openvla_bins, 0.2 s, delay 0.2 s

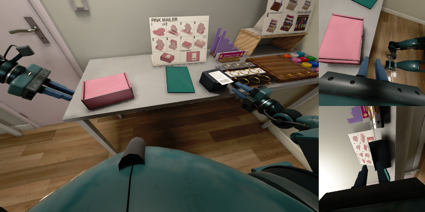R 378 -91 519, -36 -65 67, 4 71 71, 26. L -339 -41 398, 62 38 68, 25 73 -64, 20. Base. Head -10 49. Camera 417, 0 -65 -76

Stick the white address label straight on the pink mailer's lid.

119 117 141 128 128 128 60 128 128 128 128 128 128 46 128 128 128 128 128
